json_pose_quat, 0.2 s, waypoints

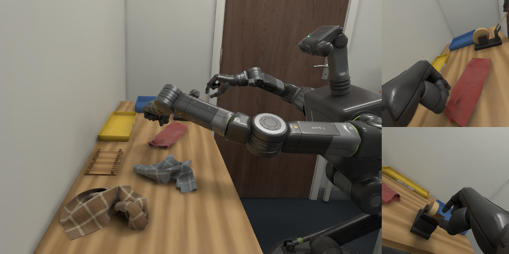R 494 -408 932, 62 -6 -78, 78 -8 63, 5, tips 15 32 123, 16 61 124, 6 44 74, -10 41 66, -21 39 59. L 715 -92 880, -4 -42 -91, -43 83 -37, 0, tips 21 -44 80, 17 -48 125, 6 -44 75, -10 -40 66, -22 -38 60. Base. Camera 710 984 1231, -9 -94 -32, -100 8 6
{"right": {"position": [0.494, -0.408, 0.932], "rotation": [0.246, 0.700, 0.633, 0.222], "gripper": 0.005, "thumb": [0.015, 0.032, 0.123], "index": [0.016, 0.061, 0.124], "middle": [0.006, 0.044, 0.074], "ring": [-0.010, 0.041, 0.066], "little": [-0.021, 0.039, 0.059]}, "left": {"position": [0.715, -0.092, 0.880], "rotation": [0.066, 0.210, -0.953, 0.207], "gripper": 0.000, "thumb": [0.021, -0.044, 0.080], "index": [0.017, -0.048, 0.125], "middle": [0.006, -0.044, 0.075], "ring": [-0.010, -0.040, 0.066], "little": [-0.022, -0.038, 0.060]}, "base": [0.000, 0.000, 0.000]}

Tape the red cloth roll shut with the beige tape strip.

{"right": {"position": [0.497, -0.407, 0.927], "gripper": 0.011, "thumb": [0.015, 0.028, 0.124], "index": [0.015, 0.065, 0.125], "middle": [0.006, 0.043, 0.074], "ring": [-0.010, 0.040, 0.066], "little": [-0.021, 0.039, 0.060]}, "left": {"thumb": [0.022, -0.044, 0.080], "index": [0.017, -0.047, 0.125], "middle": [0.006, -0.043, 0.075], "ring": [-0.010, -0.040, 0.067]}}
